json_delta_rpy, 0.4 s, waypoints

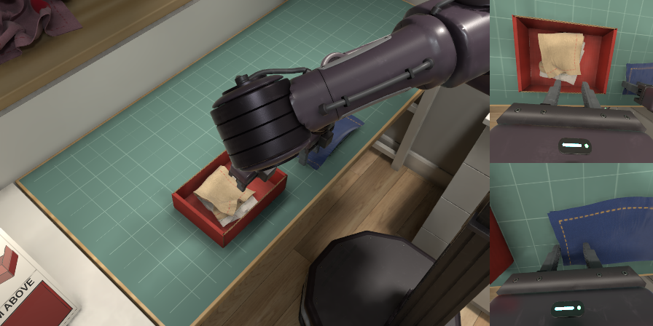R 348 71 13, 3 -2 -100, 0 -100 2, 45. L 364 299 118, 21 -9 -97, -2 -100 8, 40. Base. Camera -25 783 979, 39 -47 -79, -74 -67 3

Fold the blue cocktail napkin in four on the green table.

{"right": {"position": {"x": -0.7, "y": -8.4, "z": -3.7}, "rotation": {"roll": -0.8, "pitch": -0.2, "yaw": 0.0}, "grip": 0.31}, "left": {"position": {"x": 0.2, "y": -0.2, "z": 0.1}}, "base": {"forward": 0.0, "left": -0.1, "turn_left": 0.0}}
